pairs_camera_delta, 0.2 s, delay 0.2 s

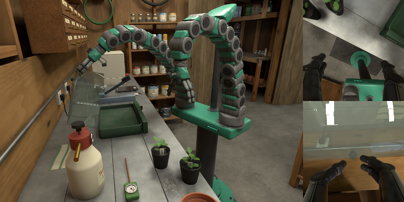R -395 -169 1053, -71 70 6, 24 32 -92, 32, tips 0 -25 146, 12 24 147, -12 25 146. L 135 -21 920, 2 94 33, -61 -25 75, 126, tips 0 75 145, 12 -74 147, -12 -74 147. Camera 532, -2 -94 -33

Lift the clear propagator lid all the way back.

R: position x=+20 y=-18 z=+0 rotation rx=+0.1 ry=+0.0 rz=+0.1 grip=+1 thumb thumb_x=+0 thumb_y=+0 thumb_z=-1 index index_x=+0 index_y=+3 index_z=+0 middle middle_x=+0 middle_y=+0 middle_z=+0 | L: position x=+7 y=+16 z=-20 rotation rx=-2.3 ry=-1.0 rz=+3.1 grip=-19 thumb thumb_x=+0 thumb_y=-13 thumb_z=+0 index index_x=+0 index_y=+13 index_z=+0 middle middle_x=+0 middle_y=+13 middle_z=+0
